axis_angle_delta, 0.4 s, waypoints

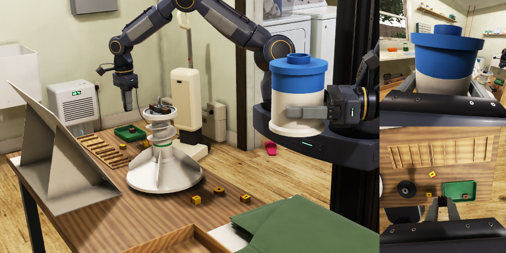R 428 -578 886, 0 1 -100, 1 -100 -1, 19. L 461 268 1091, 73 -68 0, -68 -73 0, 98. Base. Camera 1086 877 1356, -50 -80 -34, -83 55 -5

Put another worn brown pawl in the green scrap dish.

right position: -1.3 -8.5 -6.4; rotation: -0.55 -0.25 -0.80 0.9; gripper: 0.0
left position: 0.0 0.0 0.0; rotation: -0.83 -0.52 0.21 0.1; gripper: 8.8
base: 0.0 0.0 0.0
